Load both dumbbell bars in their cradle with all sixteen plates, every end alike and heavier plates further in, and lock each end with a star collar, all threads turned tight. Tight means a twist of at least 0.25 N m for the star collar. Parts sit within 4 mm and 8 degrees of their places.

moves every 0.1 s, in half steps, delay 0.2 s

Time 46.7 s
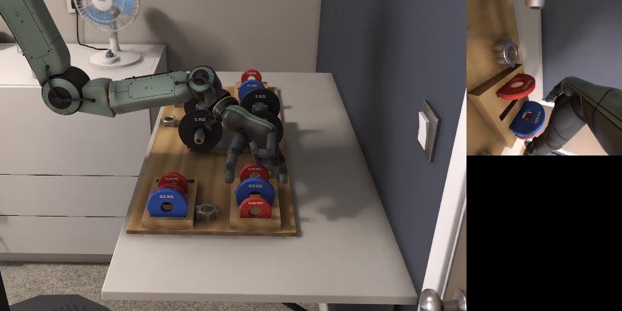C529 R515661519499558418600500498068t519497649i520615650m508552590r486548580e400630573

R498516501
R500506500500500500500
hold
hold
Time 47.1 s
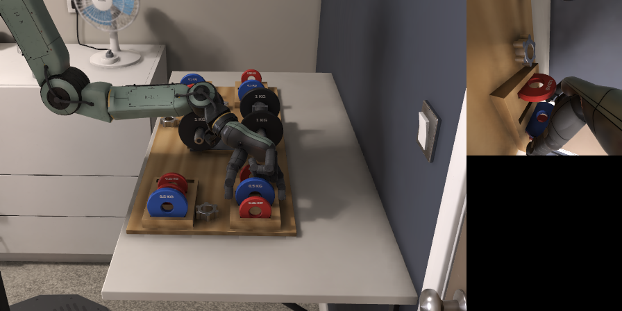C529 R514668519499557418600500499068t519497649i520615650m508552590r486548580e399630573

Rt500501500i500498500
Rt500505500i500495500
Ri500495500
Rt500504500i500495500
Rt500504500i500495500
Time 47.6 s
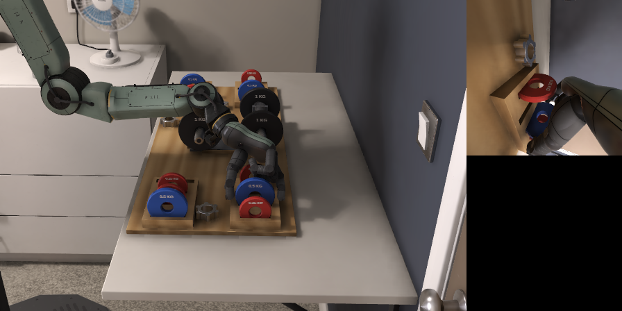C529 R514669519499557418600500498063t520500649i520611650m508552590r486548580e399630573

Rt500504500i500495500
Rt500499500i500495500
Rt500501500i500499500
Rt500512500i500489500m500500498r500500498
Rt501525499i502478499m500499496r500500496
R498496501t502532498i503470497
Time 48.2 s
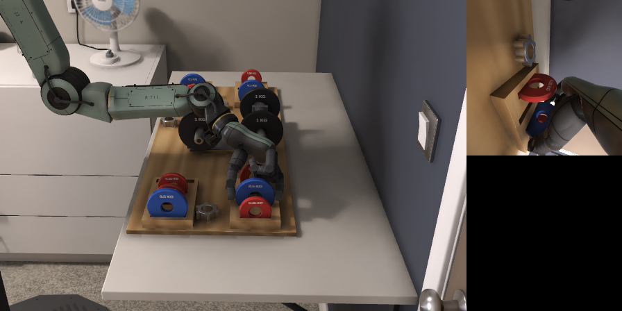C529 R514669519499558418600500498057t520503649i520606650m508553590r486548580e399630573

R500486500m500500496r500500496
R501472502t501532497i503468496m500500496r500500497
R501452504m500500496r500500497
R499438511t499532497m500500496r500501497
